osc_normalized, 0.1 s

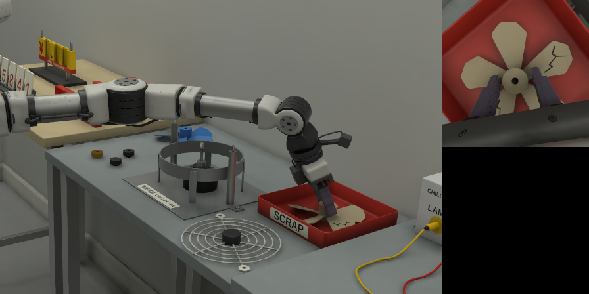R 707 -631 38, 30 -30 -91, -71 -70 0, 46. Camera -665 -1216 667, 80 50 -33, 55 -84 5

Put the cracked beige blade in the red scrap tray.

[0.000, 0.000, 0.019, 0.000, 0.000, 0.000, 0.17]
